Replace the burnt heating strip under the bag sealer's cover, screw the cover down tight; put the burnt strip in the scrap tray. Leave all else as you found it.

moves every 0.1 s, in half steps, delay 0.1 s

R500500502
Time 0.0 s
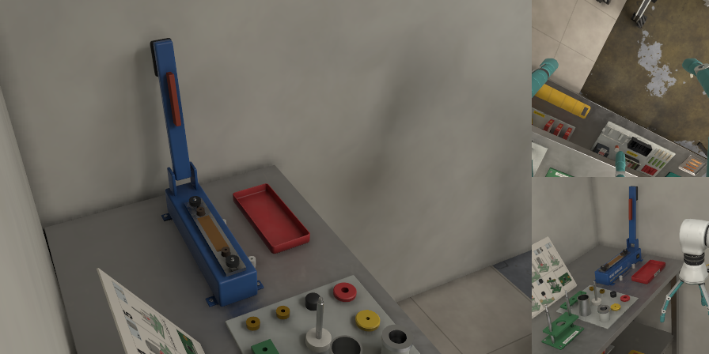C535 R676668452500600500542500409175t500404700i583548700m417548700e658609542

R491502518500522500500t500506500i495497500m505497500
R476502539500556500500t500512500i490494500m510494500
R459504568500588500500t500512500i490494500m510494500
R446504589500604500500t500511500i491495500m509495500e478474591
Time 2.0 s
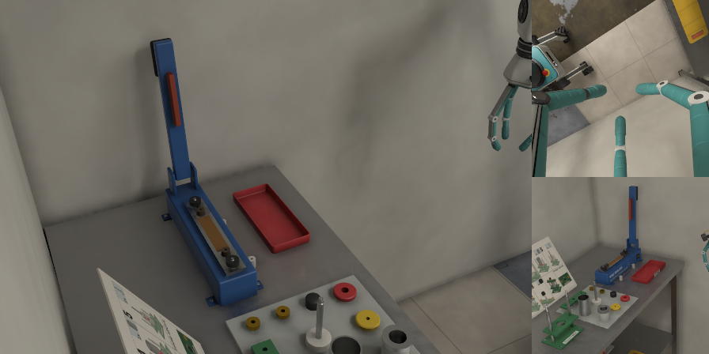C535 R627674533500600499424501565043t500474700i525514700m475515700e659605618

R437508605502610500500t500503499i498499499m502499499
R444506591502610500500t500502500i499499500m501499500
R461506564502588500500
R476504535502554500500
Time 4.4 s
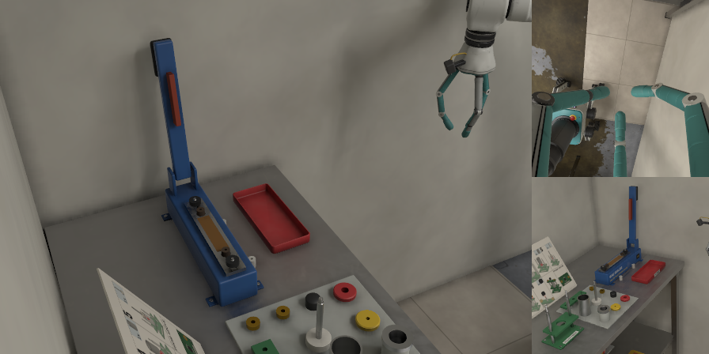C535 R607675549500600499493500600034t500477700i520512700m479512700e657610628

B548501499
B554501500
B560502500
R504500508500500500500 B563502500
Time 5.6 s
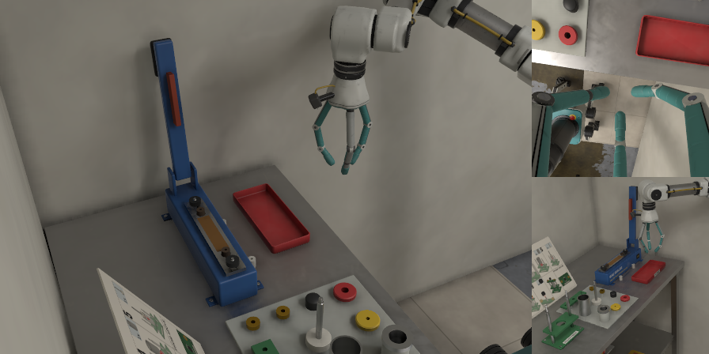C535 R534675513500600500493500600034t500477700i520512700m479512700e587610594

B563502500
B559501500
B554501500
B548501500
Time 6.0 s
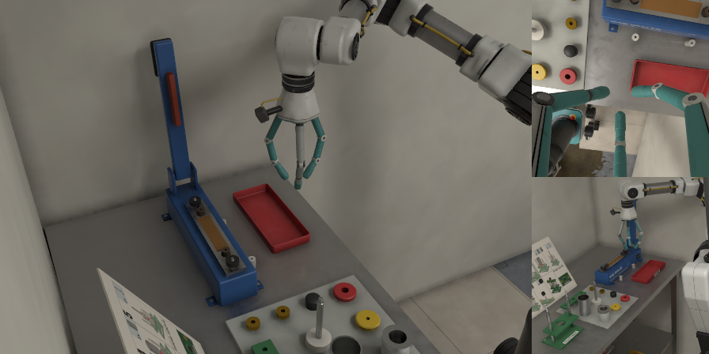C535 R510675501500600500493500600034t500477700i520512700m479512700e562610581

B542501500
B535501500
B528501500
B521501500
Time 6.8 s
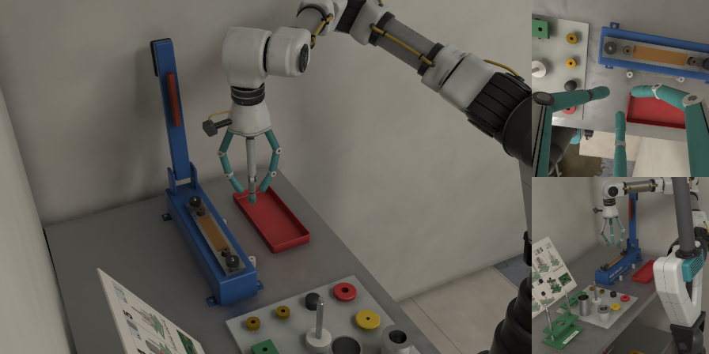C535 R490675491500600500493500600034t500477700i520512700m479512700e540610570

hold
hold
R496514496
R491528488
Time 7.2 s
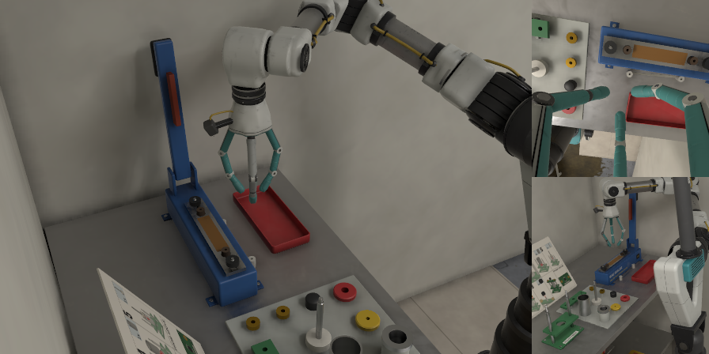C535 R490675491500600500493500600034t500477700i520512700m479512700e540610570

R481550479
R475564471
R472578465500502500500
R468586460e466514450
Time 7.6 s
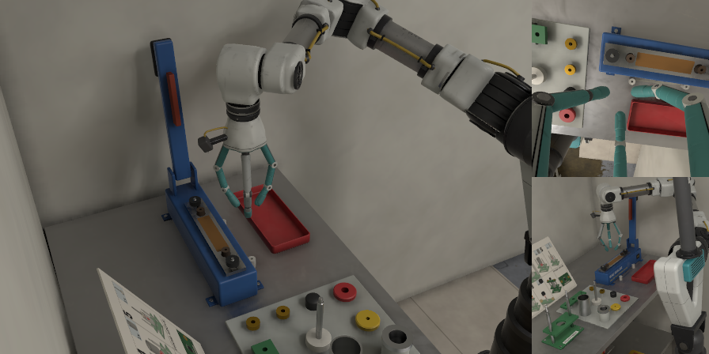C535 R487683487500600500493500600034t500477700i520512700m479512700e537611567

R468588460
R470580462
R475568469
R479554477
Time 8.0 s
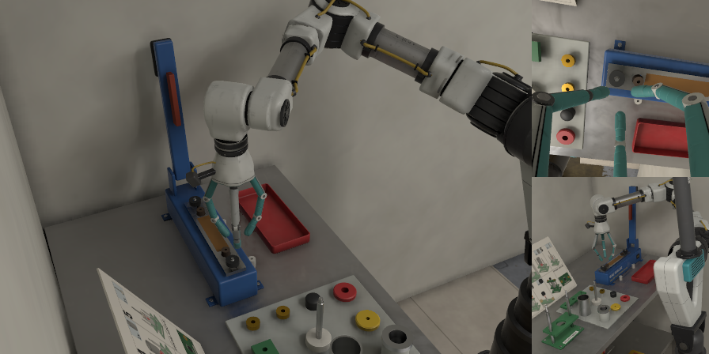C535 R482697481501600501494499600034t500477700i520512700m479512700e532614560

R487534487
hold
hold
hold
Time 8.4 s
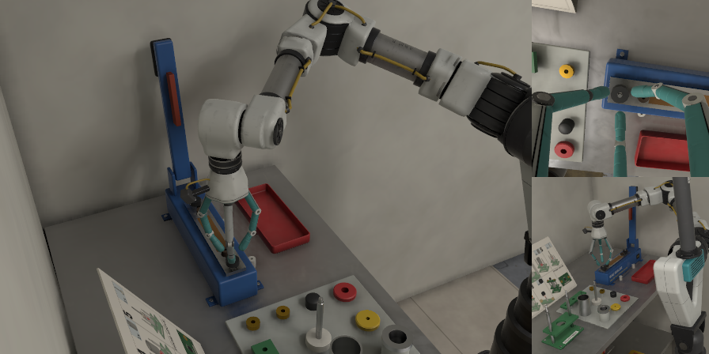C535 R479702478500600500494500600034t500477700i520512700m479512700e529616556

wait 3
R502502506
hold
R502502506
hold
R502500504
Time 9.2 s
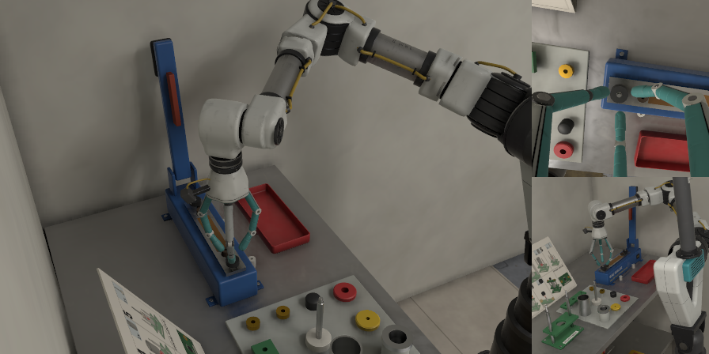C535 R479702478500600500494500600034t500477700i520512700m479512700e529617556

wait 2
R502514502500506500500
R502526500500512500500
R502534500500516500500
R502532500498516500500
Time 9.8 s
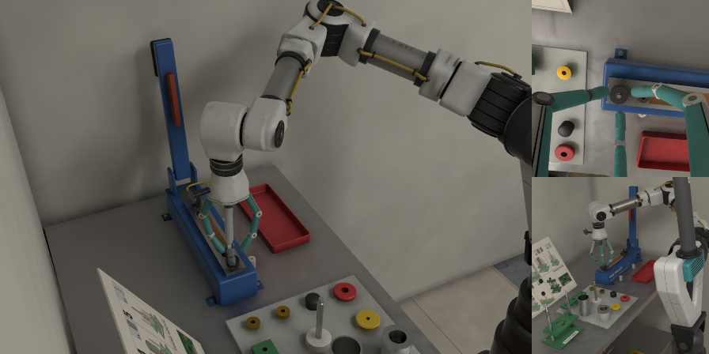C535 R480704478500600500498500600034t500477700i520512700m479512700e529617556

R502524500498512500500
hold
hold
hold
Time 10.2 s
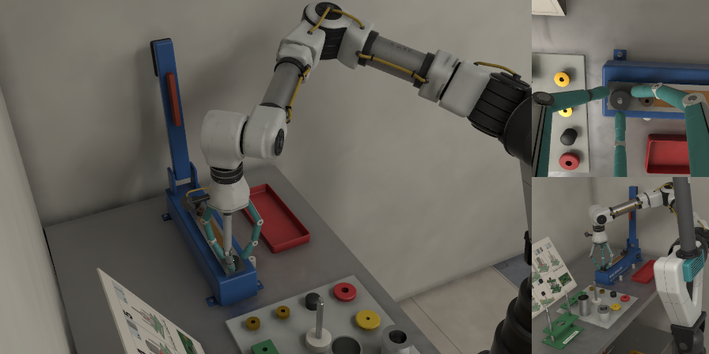C535 R480708478500600500505500600034t500477700i520512700m479512700e529619556

hold
Rt500506500i495497500m505497500
hold
Rt500506500i495497500m505497500
Rt500501500i495497500m501500500
Rt500506498i493496498m507496498
Rt500517494i480489492m520488492
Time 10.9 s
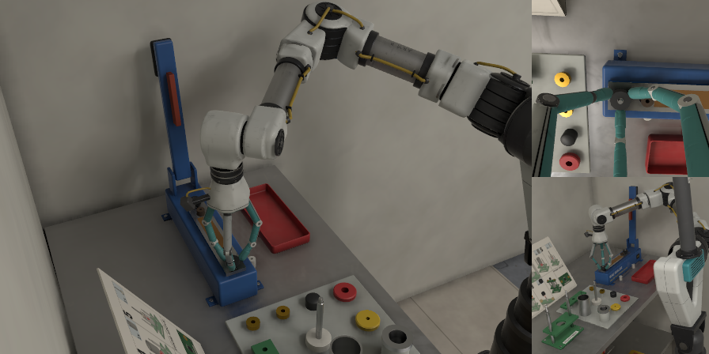C535 R480708478500600500505500600023t500482700i515509700m484509700e528619556

Rt500521492i475486489m526485489
Ri476486489
R502500504500476500500e497494488
R502500504500434500500i477485489m523484489
R502500504500394500500
R502500504500372500500e494510494
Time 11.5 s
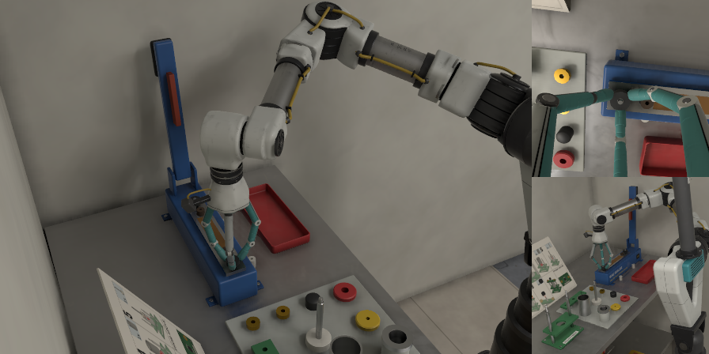C535 R480708478500600500492500600021t500484699i513510699m485509699e529619556

R502500504498364500500
R502500504498362500500t500521493i477483489m525485489e494508494
R502500504498360500500t500519493i478484489m524486489
R502500504500360500500t500521492i477483488m525485488
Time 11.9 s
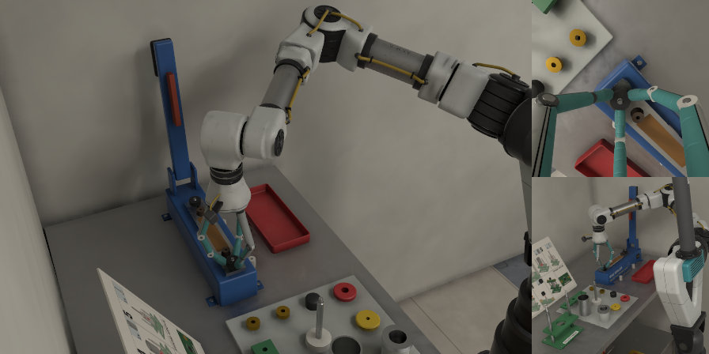C535 R480708478500600500427500568021t500484699i514509699m485508699e528621557

R502500502500360500500t500523491i473481486m528483486e494512492
R502500502500360500500t500526490i470479484m531481485
R502498504498360500500t500524491i472480486m529482486e496506494
R502498504498360500500t500519494i478483490m523485490
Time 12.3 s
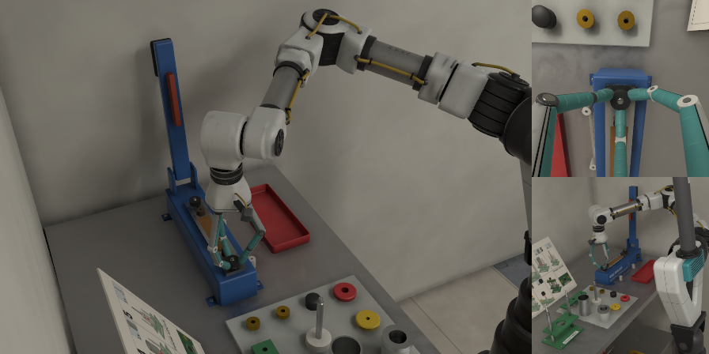C535 R480708478500600500400500495020t500484699i514509699m486509699e528623557

R502500504498360500500
R502500502500358500500t500522492i475481487m526483488e494508492
R502500502500358500500t500524491i471479485m529481486
R502500502500360500500t500522491i474480486m527482487e496504494
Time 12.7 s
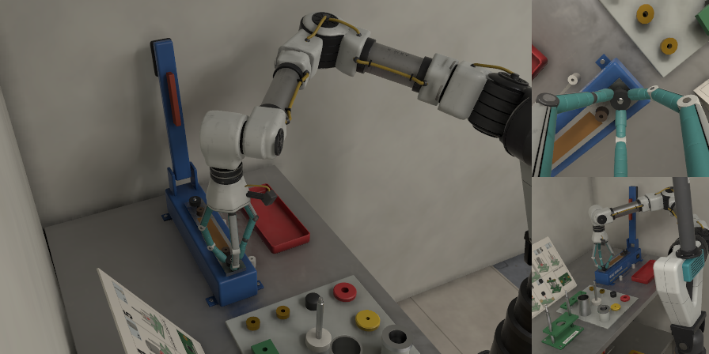C535 R480708478501600500434500425021t500484699i514509699m486509699e528625558

R502500504498360500500t500519493i478483489m523485489
R502498504498360500500m523485490e496504494
R502498504498360500500i479482490
R500498504500360502500t500520493i477481489m525484489
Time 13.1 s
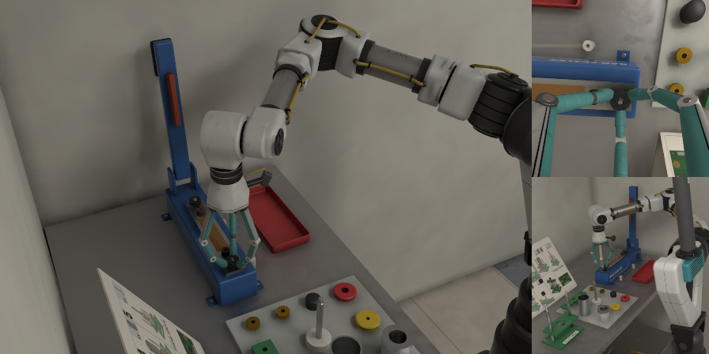C535 R480708478501600500507500400021t500484699i514509699m485509699e527626558

R500500504500360502500t500523491i474479486m528482486e496506494
R502500504500360502500t500519494i479482490m523485490
R502498502500360500500t500520493i477481488m525484488
R500500502500360500500t500523491i474479486m528482486e494504490
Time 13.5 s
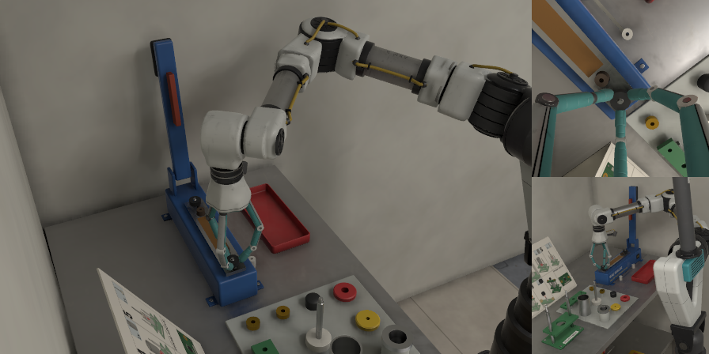C535 R480708478500600500576500435021t500484699i514509699m485509699e527628558

R500500502500360500500t500519494i479482490m523485490
R500498502498360500500
R500498504498382500500e496506494
R500500504498426500500t500519493i479482489
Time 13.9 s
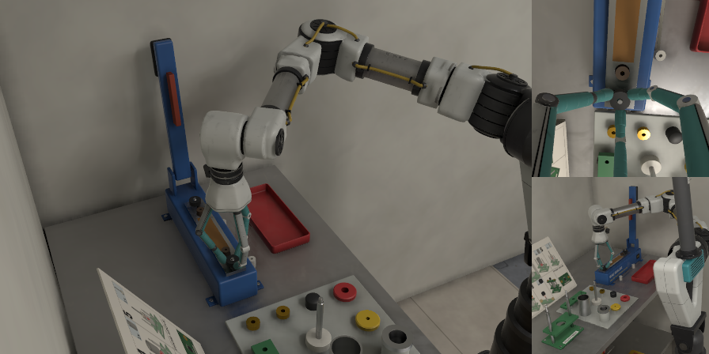C535 R480708478500600500600500509021t500483699i514508699m485509699e527629558

R502500502500464500500t500521493i477481489m524484489
Rt500523491i474479486m528482486
Rt500519493i479482489m523485489
Rm523485490
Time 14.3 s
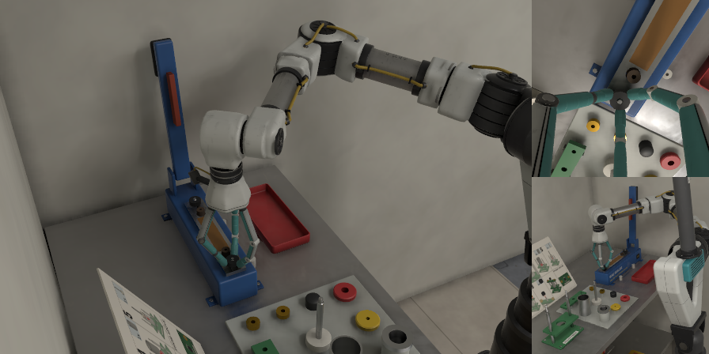C535 R480708478501600500591499541021t500483699i514508699m485508699e527629558

Rt500515496i484486493m517488493
Rt500505499i494495498m506496498
Rt500499500i500501500m499500500
Ri501501500m499501500
Rt500499500i501501500m499501500
Rt500498500i502501500m499501500
Rt500496500i503501500m497501500
hold
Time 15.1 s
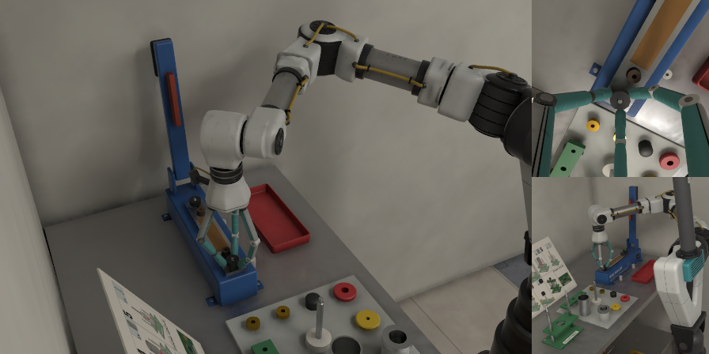C535 R480707478501600500591499541026t500480699i517510700m483510700e527629558

Ri502501500m498501500
Ri502501500
R500500504500508500500
R500498504500544500500
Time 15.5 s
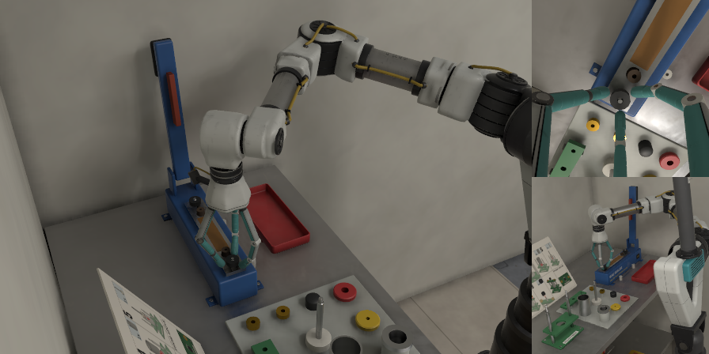C535 R480707478501600500591499541033t500477699i520512700m480511700e527629558

R500496504500586500500e498488492
R502496504500620500500
R502498502500634500500
R502498502500638500500e498490492
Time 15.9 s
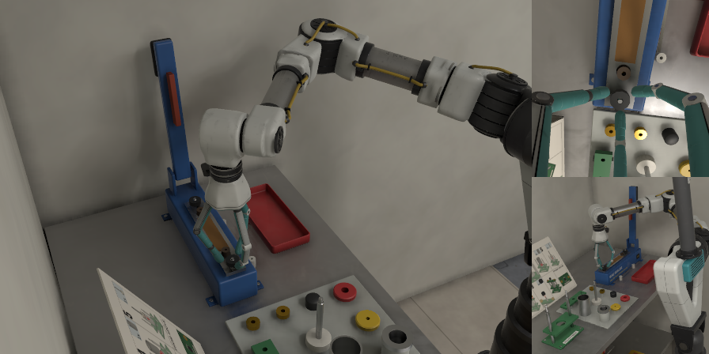C535 R480707478501600500600499495033t500477699i520512700m480511700e527628558

R500500502500640500500
R502500502502640500500
R502502502502640500500e497488488
R500502502500640500500
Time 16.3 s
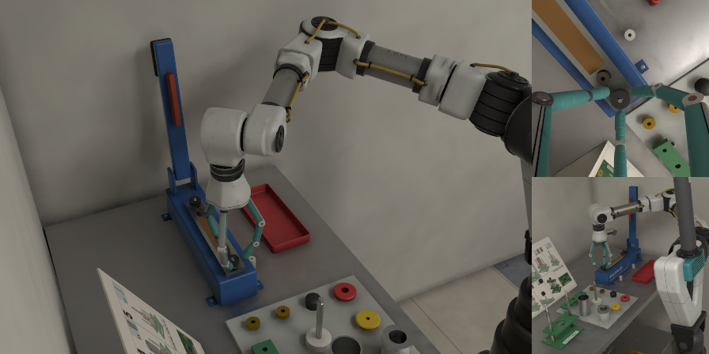C535 R480706478500600500566500425033t500477699i520512700m480511700e527627558

R500500502500640500500
R502500504500640500500e498488492
R502502504500638500500
R502502504500638500500e499482488
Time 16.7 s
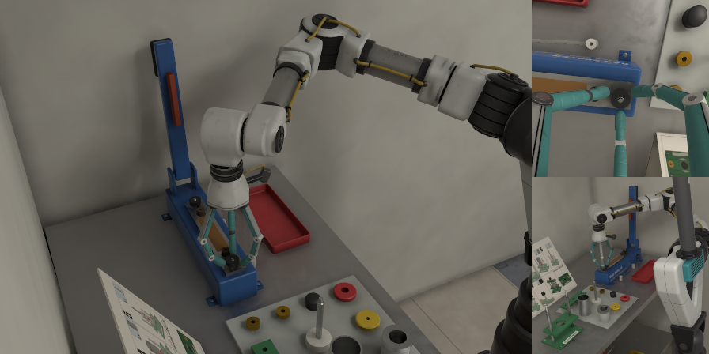C535 R480706478500600500493500400033t500477699i520512700m480511700e528626558

R502502502500640500500
R502500502500640500500
R502502502500640500500e497492488
R500502502500640500500
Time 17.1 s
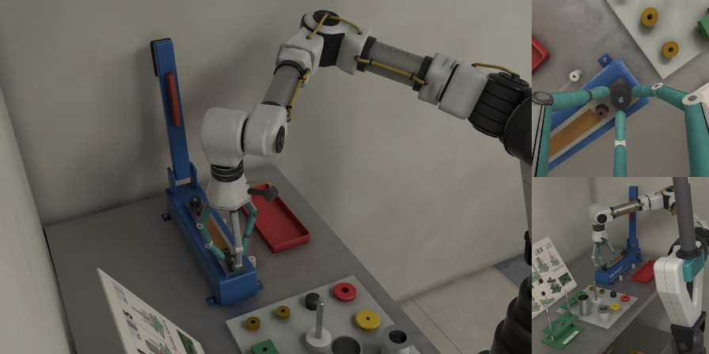C535 R480706478500600500424500435033t500477699i520512700m480511700e528624558

R500502502500640500500e499486488
R500500502500640500500
R500500502500640500500e499482486
R502502504500640500500
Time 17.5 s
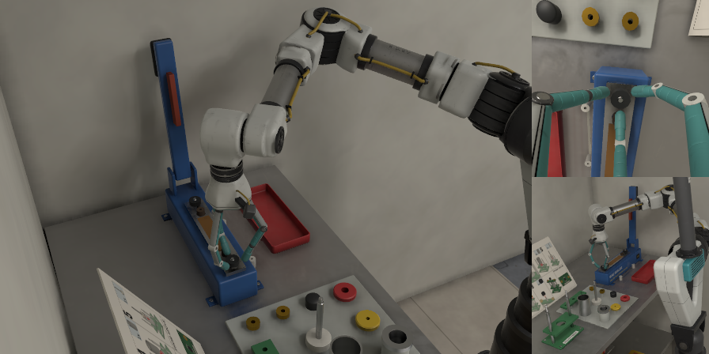C535 R480706478500600500400500509033t500477699i520512700m480511700e528622557

R502502504500640500500
R502502504500640500500e499486488
R502502504500638500500
R500504502500638500500e501482488
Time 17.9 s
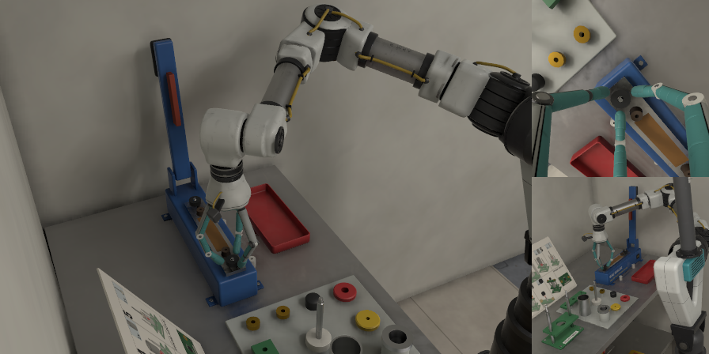C535 R480707478501600500437500577033t500477699i520512700m480511700e528620557

R500508502500632500500
R500508502500596500500
R502504502500554500500
hold
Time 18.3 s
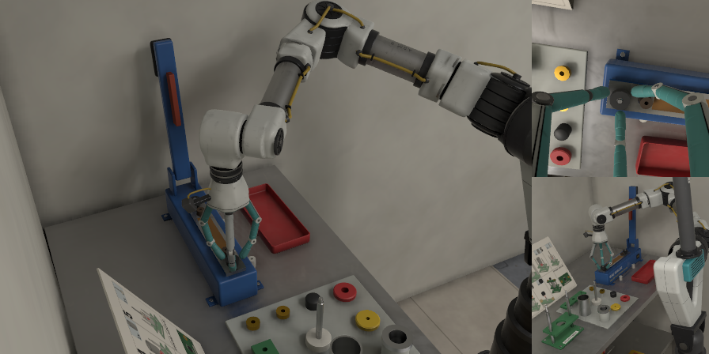C535 R480707478500600500498500600033t500477699i520512700m480511700e529618556

hold
hold
hold
Rt500505500i495497500m505497500
hold
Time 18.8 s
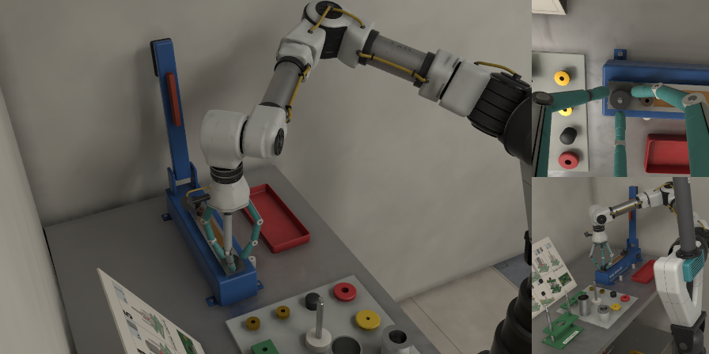C535 R480707478501600500503500600033t500477699i520512700m480511700e529618556

Rt500505500i495497500
Rt500499500i499499500m505497500
Rt500503499i495497498m504498498
Rt500511497i486492495m513493495
Rt500515495i481489493m517490493
Ri482490493
R502500502500476500500
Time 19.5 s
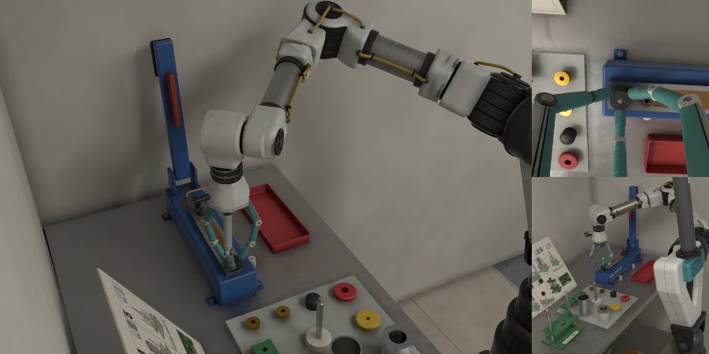C535 R480708478501600500503500600022t500482699i515508700m486508699e529618556

R502500502500434500500m517490493e496502492
R502500504500394500500
R502500504498372500500
R502500504498364500500e494512496
